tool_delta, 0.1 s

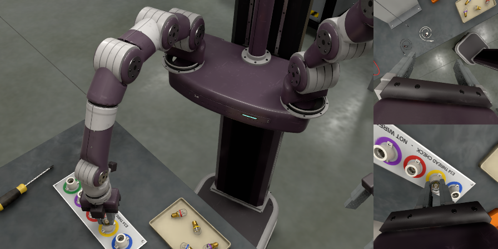R -225 1005 580, 1 100 1, 100 -1 -7, 21. L 357 733 409, -33 94 -11, -8 9 99, 94. Base. Camera 1059, 0 73 68, 100 0 0

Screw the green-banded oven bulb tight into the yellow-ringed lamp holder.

R496499500500499552496 L500500500500500500500 B500500500
